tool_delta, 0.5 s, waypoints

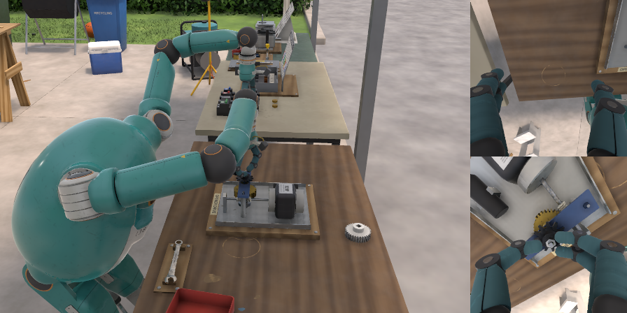R 32 699 1322, 0 100 0, -67 0 -74, 17, tips 0 -17 130, 12 16 131, -12 17 131. L 42 591 1666, 0 100 0, -21 0 -98, 126, tips 0 75 145, 12 -74 147, -12 -74 147. Base. Camera 829, 0 44 90, 100 0 0

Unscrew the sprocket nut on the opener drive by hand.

R502502501499500636499t500500500i500501500m500500500 L500500500 B500500500
